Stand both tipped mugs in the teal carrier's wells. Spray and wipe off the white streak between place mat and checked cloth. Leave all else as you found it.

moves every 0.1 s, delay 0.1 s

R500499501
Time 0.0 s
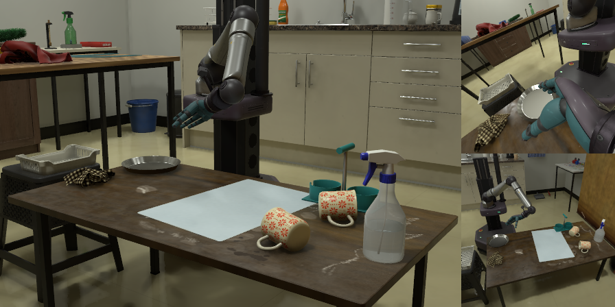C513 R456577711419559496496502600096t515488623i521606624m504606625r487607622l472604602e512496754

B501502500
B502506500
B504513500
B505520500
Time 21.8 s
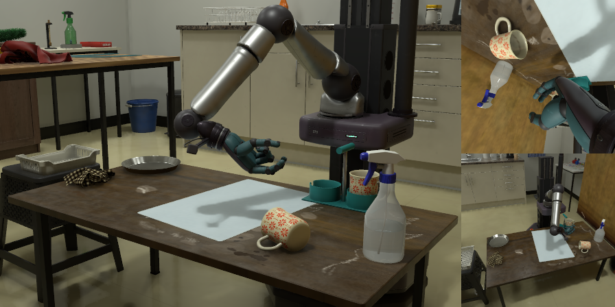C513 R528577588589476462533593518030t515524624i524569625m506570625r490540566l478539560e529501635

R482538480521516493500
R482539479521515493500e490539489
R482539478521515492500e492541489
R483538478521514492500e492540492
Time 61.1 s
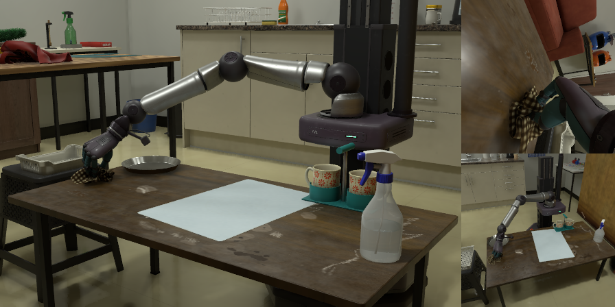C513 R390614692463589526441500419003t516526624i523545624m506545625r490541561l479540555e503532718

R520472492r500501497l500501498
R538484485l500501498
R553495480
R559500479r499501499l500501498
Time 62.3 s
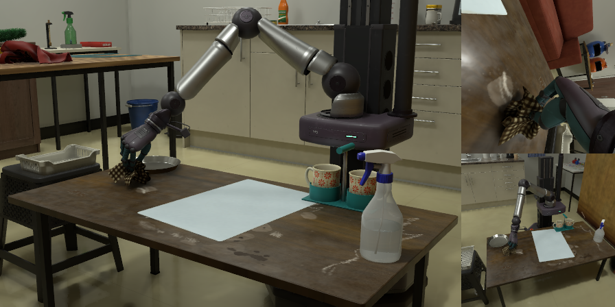C513 R423607680463589526442500419003t516527624i524545624m506545624r490543556l478542551e514498716

hold
hold
hold
hold
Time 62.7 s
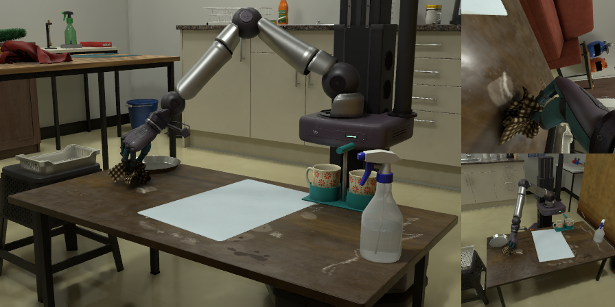C513 R423607680463589526442500419003t516527624i524545624m506545624r490543556l478542551e514498716

R500505500
R500512500t503534487
R500521499
R501525498501500500500
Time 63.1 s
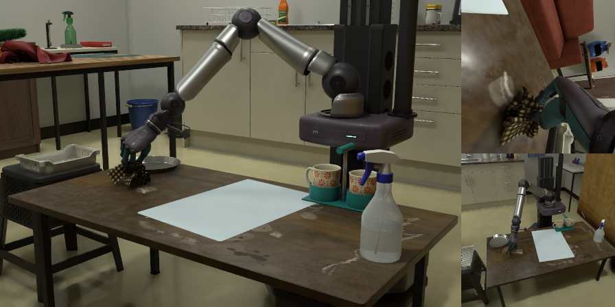C513 R422608680463589526442500419003t516527624i524545624m506545624r490543556l478542551e513499716

R504524492
R509519485
R515511473500500500500
R521506465
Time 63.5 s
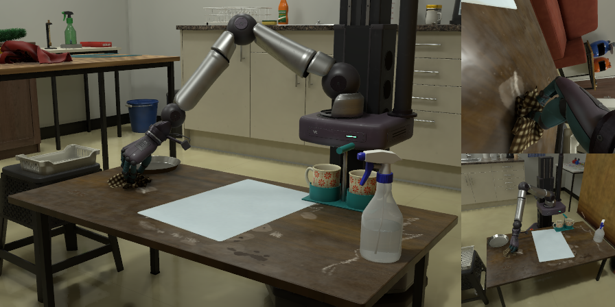C513 R423616677463589527442500419003t516527624i524545624m506545625r490543556l478542551e510503712

R524503459
R525503458
R524503461
R520503469
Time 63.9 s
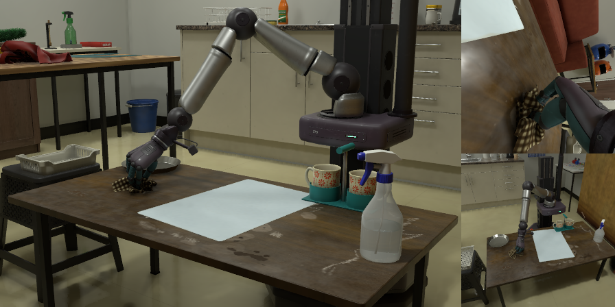C513 R430617665463589527442500419003t515527624i524545624m506546625r490543556l478542551e509498697

R510503494t504534487
R498503519
R490503539
R485503547
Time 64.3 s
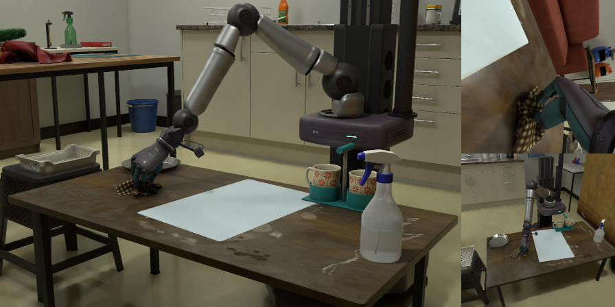C513 R433617660463589527442500419003t515527624i524545624m506546625r490543556l478542551e510496691

R484503549
R486503545
R496503523
R508502497
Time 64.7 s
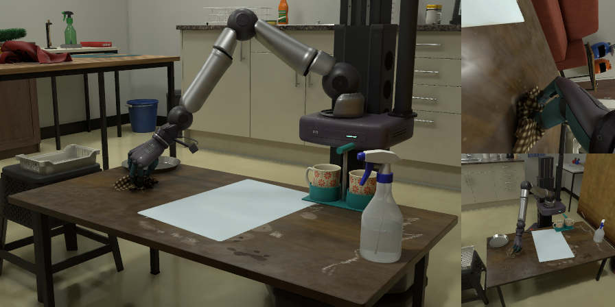C513 R428617675463589527442501419003t515527624i524545624m506546625r490543556l478542551e510500708

R518503474
R523502462
R525502458
R524502460
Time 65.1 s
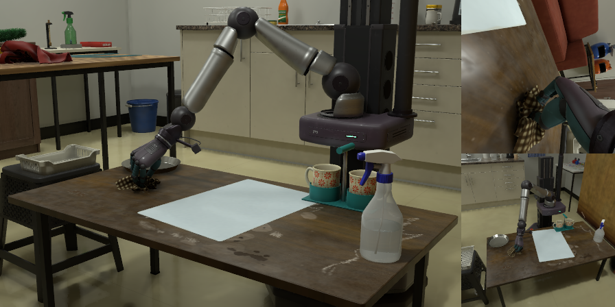C513 R432617670463589527442500419003t514527624i523545624m506546625r490543556l478542551e510498702

R518502475
R509502495
R499502518
R491503534
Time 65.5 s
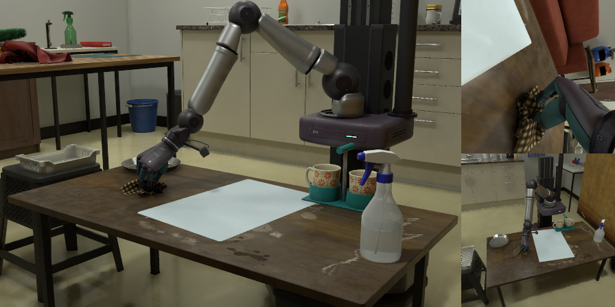C513 R438617661463589527442501419003t514527624i523545624m506546625r490543556l478542551e511494691

R486502545
R485502546
R490502538
R496502525
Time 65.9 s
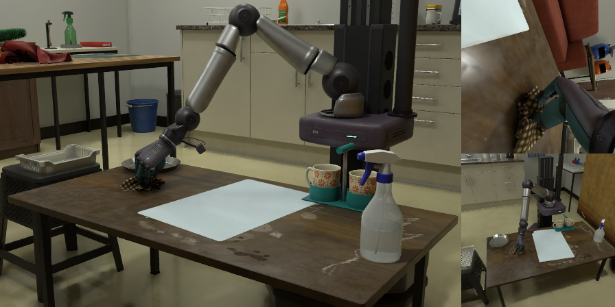C513 R434617673463589527442501419003t514527624i524545624m506546625r490543556l478542551e511497704

R506502501
R515502479
R522502464
R524502459
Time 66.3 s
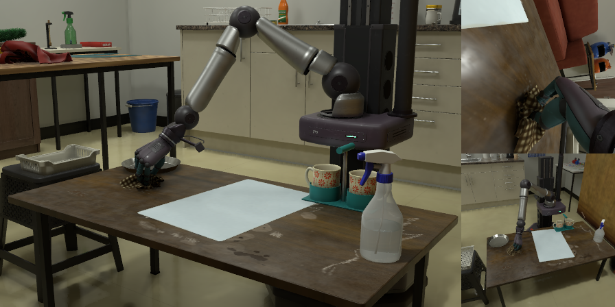C513 R434617676463589527442500419003t514527624i523545624m506546625r490543556l478542551e512497707

R524502460
R521502467
R511502491
R498502518
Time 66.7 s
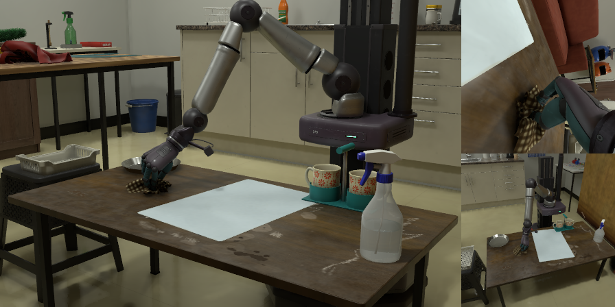C513 R441617662463589527442500419003t513527624i523544624m506546625r490543556l478542551e512493691

R489502538
R485502547
R484502548
R484500547
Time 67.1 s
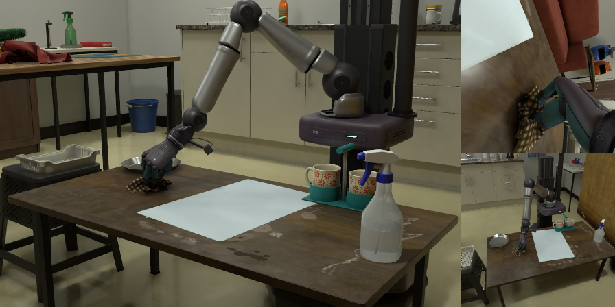C513 R439617670463589527442501419003t514527624i523545624m506546625r490543556l478542551e512494700

R482491538
R479480528
R471474518
R463474512
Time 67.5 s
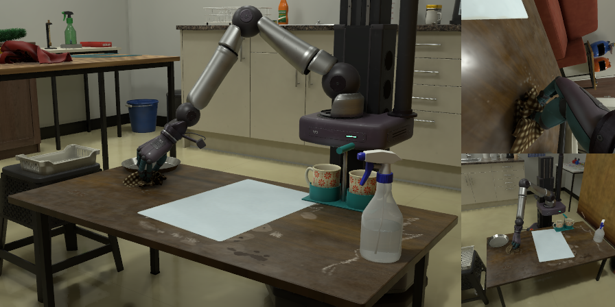C513 R433615684464589527442501419003t514527624i524545624m506546625r490543556l478542551e515497716

R458479509
R456484507
R463488506
R473491504
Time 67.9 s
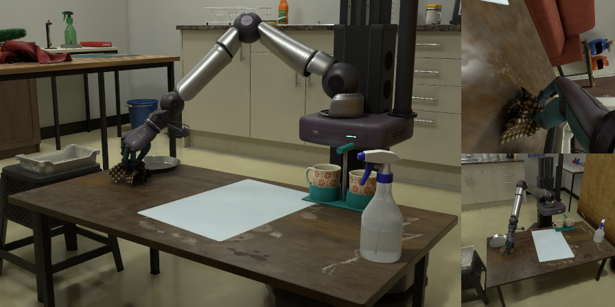C513 R420608687464589527442501419003t514527624i524545624m506546625r490543556l478542551e514503724

R486494503
hold
hold
R500499500
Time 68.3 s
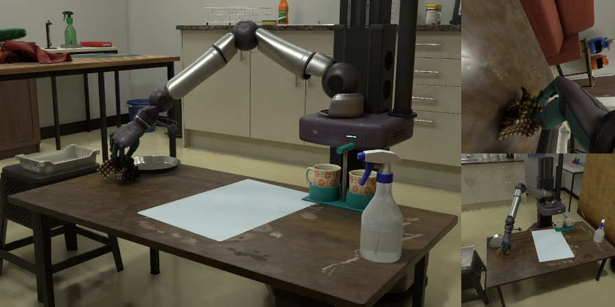C513 R413606688464589527442501419003t514527624i524545624m506546625r490543556l478542551e513508726

hold
hold
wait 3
R500499500
R494499501
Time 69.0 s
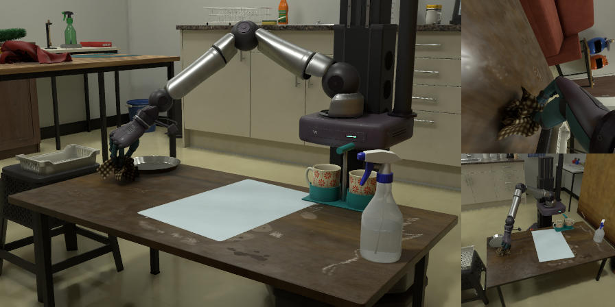C513 R412606688463589527442501419003t514527624i524545624m506546625r490543556l478542551e513508726

R486499502
R471499504
R458499506
R450499507
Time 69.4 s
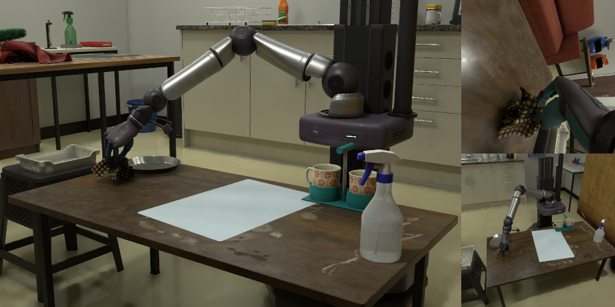C513 R406605689463589527442501419003t514527624i524545624m506546625r490543556l478542551e511512726

R452501507499500501500
R467510506
R483519504
R494522502
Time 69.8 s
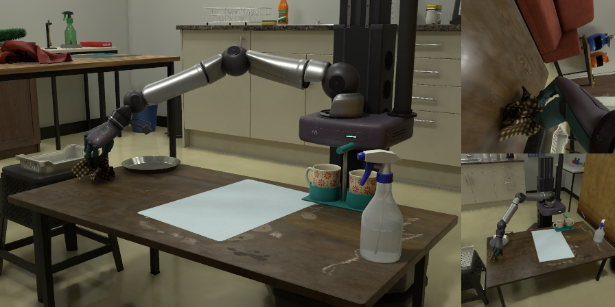C513 R391608692463589526442500419003t514527624i524545624m506546625r490543556l478542551e505528722

R499519501
R500512500
hold
hold
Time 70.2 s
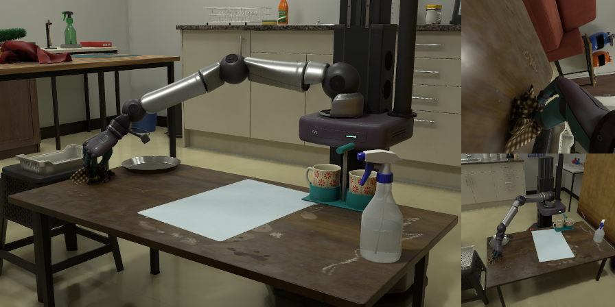C513 R390614692463589526442500419003t514527624i524545624m506546625r490543556l478542551e503535721

hold
hold
hold
R501499500
hold
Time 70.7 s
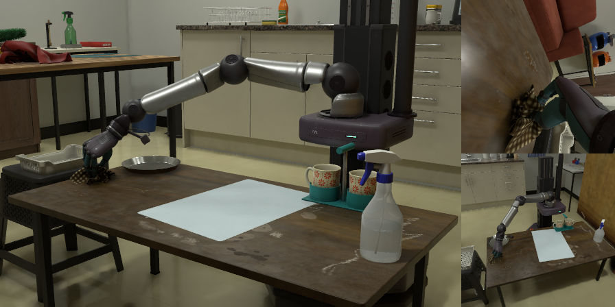C513 R390614692463589526442500419003t514527624i524545624m506546625r490543556l478542551e503535721

R501499500500501500500t504531489i496490495m498489492l500500501
Rt502515497i500507502m500506499r500499502l500500503
Rt501492501i502527503m500528503r500498507l501498507
R501499500500500500500t501481501i503532501m500531502r500497507l501498505
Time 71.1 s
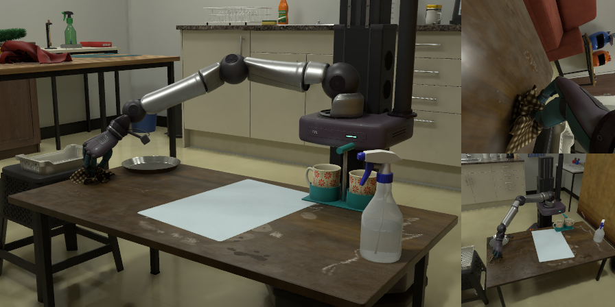C513 R390614692463589527441500419005t514531624i522551626m507550625r490542557l478541552e503535720

Rt500475501i501531498m499526500r500499507l500499503
Rt500486500i500517498m500515498r500500504l500500502
Rt500496499i500506499r500500502
Rr500500501
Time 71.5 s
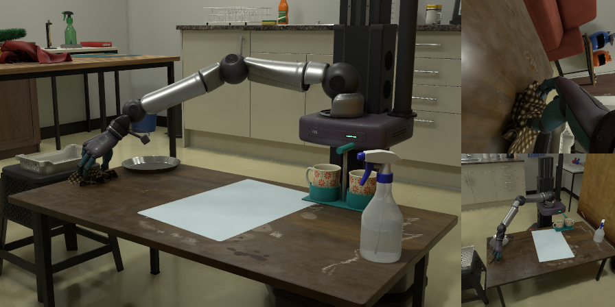C513 R390614692463589527441500419058t515510625i524584625m506581625r490540565l478540557e503535720

Rt500501500r500500501l500500501
R500498500
R500495500
R500489500
R501480500l501499501
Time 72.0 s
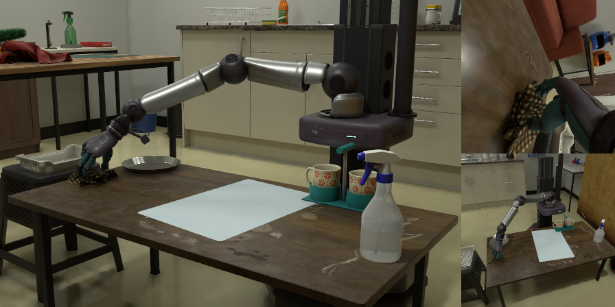C513 R390614692463589527441500419057t515511624i524583625m507583625r490540566l478540559e503535720

R501470500
R501462500
R501458500
R505457501499501500500t500489500i500510500m500511500
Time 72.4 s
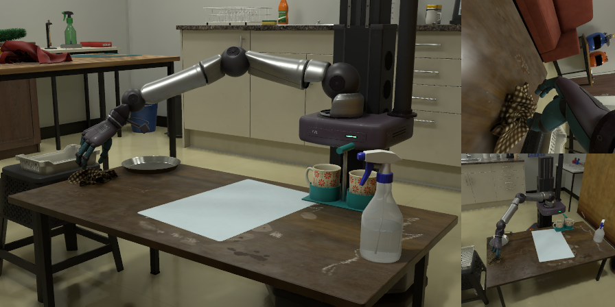C513 R390604692463589526441500419057t515511624i524583625m507583625r490540566l479539560e504529721

R513459501496505502500t501481499i500519500m500523500
R524461501493509503500t501480499i500518500
R532463500490512504500t500486498
R537465501489513504500i500505499
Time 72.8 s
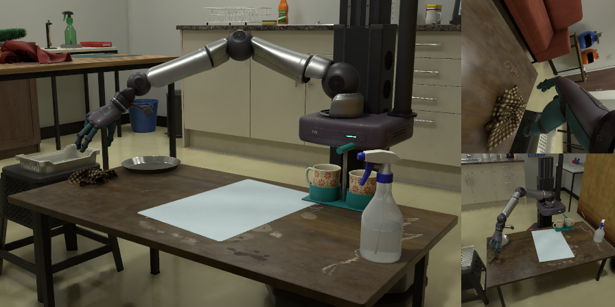C513 R395590692463589524436494423096t516492624i524603625m507604625r490540566l479539560e508516723

R538467501488513504500
R535471501490512503500
R527477500492510503500
R518485500495507502500
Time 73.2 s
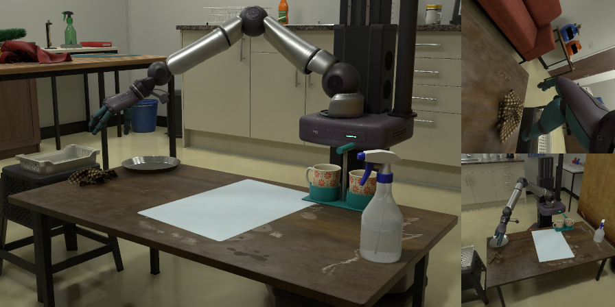C513 R407579692461590518426482435096t515488623i524605625m507606625r490540566l479539560e519497725

hold
hold
hold
hold
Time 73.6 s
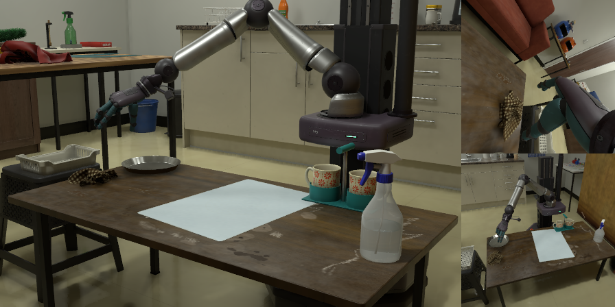C513 R410577692461590517423479439096t515488623i524605625m507606625r490540566l479539560e523490723

hold
hold
hold
hold
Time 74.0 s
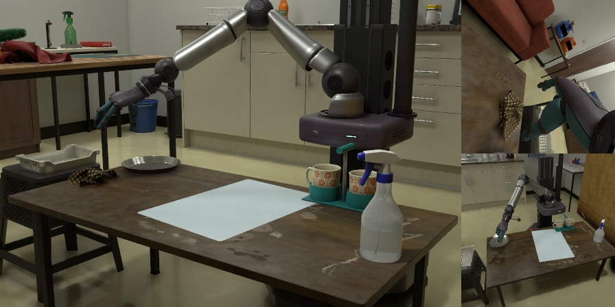C513 R410577691461590517423479439096t515488623i524605625m507606625r490540566l479539560e523490723

hold
hold
hold
hold
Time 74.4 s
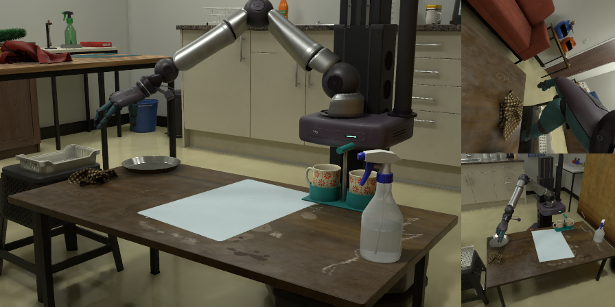C513 R410577691461590517424479439096t515488623i524605625m507606625r490540566l479539560e523490723

done
